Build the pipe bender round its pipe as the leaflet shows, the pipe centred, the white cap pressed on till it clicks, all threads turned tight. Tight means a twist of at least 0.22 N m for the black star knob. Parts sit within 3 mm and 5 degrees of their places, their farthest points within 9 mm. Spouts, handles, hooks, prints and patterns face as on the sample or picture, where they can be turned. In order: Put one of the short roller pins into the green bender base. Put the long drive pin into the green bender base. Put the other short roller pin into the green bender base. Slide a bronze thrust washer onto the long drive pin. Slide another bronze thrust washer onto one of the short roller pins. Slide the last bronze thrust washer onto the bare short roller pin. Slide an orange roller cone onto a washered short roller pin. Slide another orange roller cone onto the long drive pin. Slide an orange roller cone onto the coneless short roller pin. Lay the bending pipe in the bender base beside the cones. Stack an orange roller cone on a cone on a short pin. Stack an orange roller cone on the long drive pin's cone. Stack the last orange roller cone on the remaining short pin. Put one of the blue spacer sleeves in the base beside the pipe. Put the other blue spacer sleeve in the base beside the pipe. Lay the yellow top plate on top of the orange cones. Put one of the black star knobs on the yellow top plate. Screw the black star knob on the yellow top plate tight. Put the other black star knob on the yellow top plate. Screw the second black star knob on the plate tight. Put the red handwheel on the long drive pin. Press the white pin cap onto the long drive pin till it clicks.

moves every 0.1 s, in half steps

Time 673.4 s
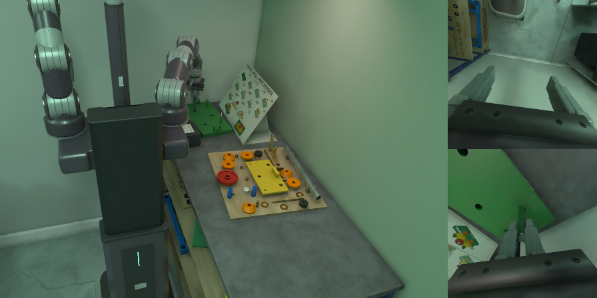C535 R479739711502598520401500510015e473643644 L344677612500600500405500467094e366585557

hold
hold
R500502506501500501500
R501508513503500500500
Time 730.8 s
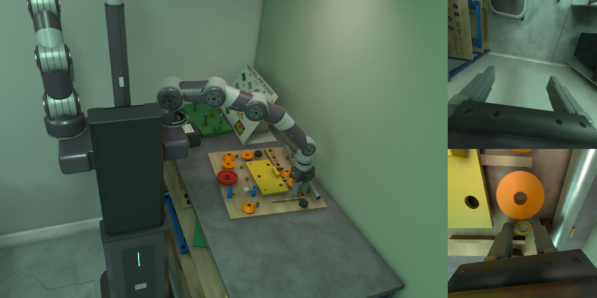C535 R603761557506600492589499545038e543665564 L344677612500600500405500467094e366585557

R500504500
R497504500
R497504500
R497504500
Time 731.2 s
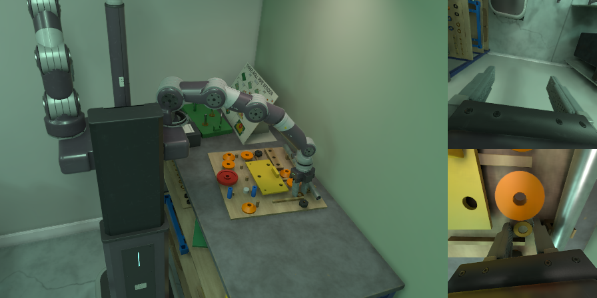C535 R603762557506600492589499545038e543666564 L344677612500600500405500467094e366585557

R497498500
hold
hold
hold
hold
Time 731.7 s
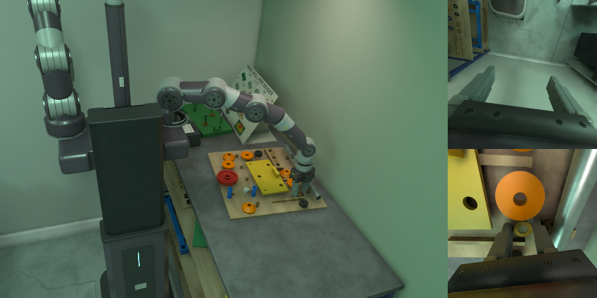C535 R603762557506600492589499545038e543666564 L344677612500600500405500467094e366585557

hold
hold
R500498500500500500462
hold
hold
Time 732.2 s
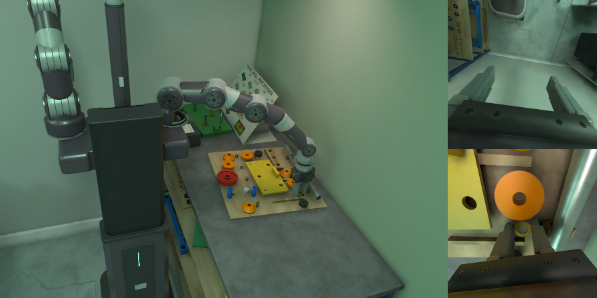C535 R603762557505600492589499545032e543667564 L344677612500600500405500467094e366585557

R497496500
hold
hold
R497494500
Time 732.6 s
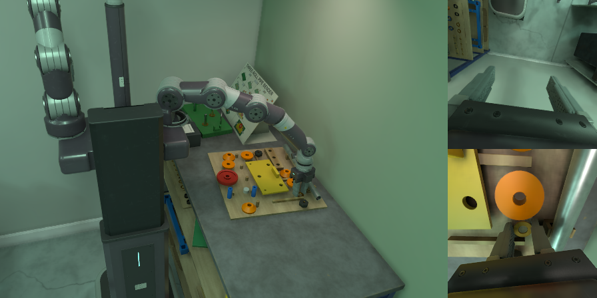C535 R603762557506600492589499545032e543666564 L344677612500600500405500467094e366585557

R497470500
R496446504500498500500
R483438520500492500500
R467448541501484501500
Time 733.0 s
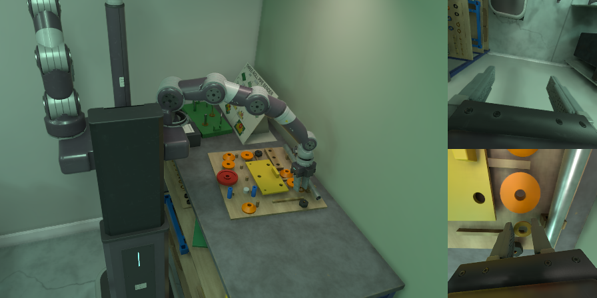C535 R602754559506599492588498547032e542656565 L344677612500600501405500467094e366585557

R450460564503476500500
R439470581504470501500
R431476589503468503500
R429480590503466503500
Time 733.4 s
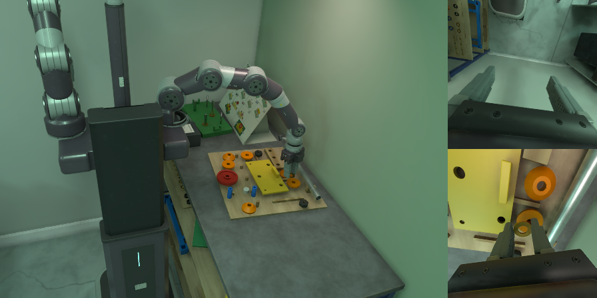C535 R591747574508600495577497563032e538641573 L344677612500600500406500467094e366585557

R429484590503464503500
R429488590501462501500
R428488592501460501500
R428488589501460501500
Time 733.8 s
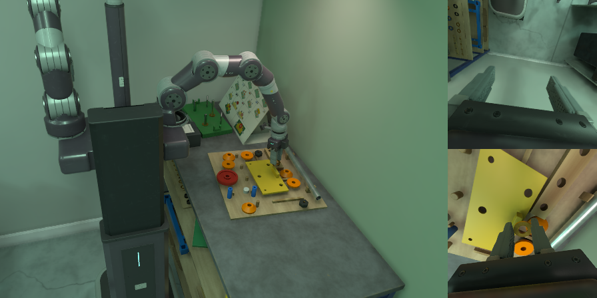C535 R576745593508600497558498582032e532632584 L344677612500600500405500467094e366585557

R429490588503462503500
R429490585503462503500
R431490583501460501500
R432490582503460500500
